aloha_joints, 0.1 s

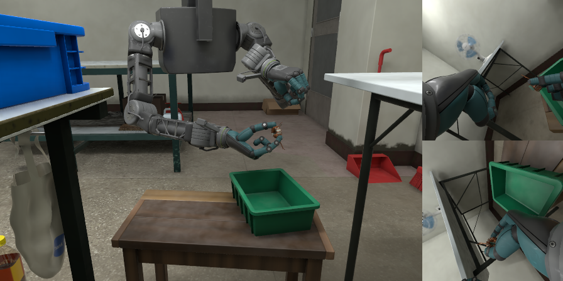R joints 22 10 -31 79 94 -15 78, 662 13 608, 42 75 52, 68 12 -73, 14, tips 16 28 124, 15 67 125, 6 46 63, -10 43 56. L joints 38 14 -44 104 -20 -85 36, 635 106 670, 44 33 -84, -89 3 -45, 0, tips 17 -40 105, 19 -51 107, 7 -44 66, -10 -42 59. Torso joints 7. Base. Camera 1310 -382 814, -91 30 -29, 32 95 -2
[0.660, 0.246, -0.765, 1.817, -0.343, -1.487, 0.623, 0.00, 0.017, -0.040, 0.105, 0.019, -0.051, 0.107, 0.007, -0.044, 0.066, -0.010, -0.042, 0.059, 0.378, 0.176, -0.543, 1.371, 1.641, -0.260, 1.367, 0.14, 0.016, 0.028, 0.124, 0.015, 0.067, 0.125, 0.006, 0.046, 0.063, -0.010, 0.043, 0.056, 0.007, 0.000, 0.000, 0.000]

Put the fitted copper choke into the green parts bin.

[0.627, 0.213, -0.716, 1.873, -0.354, -1.623, 0.670, 0.00, 0.020, -0.058, 0.093, 0.023, -0.036, 0.095, 0.007, -0.045, 0.064, -0.010, -0.043, 0.057, 0.441, 0.266, -0.643, 1.399, 1.399, -0.234, 1.581, 0.00, 0.018, 0.045, 0.120, 0.017, 0.050, 0.120, 0.006, 0.046, 0.063, -0.010, 0.043, 0.056, 0.007, 0.000, 0.000, 0.000]
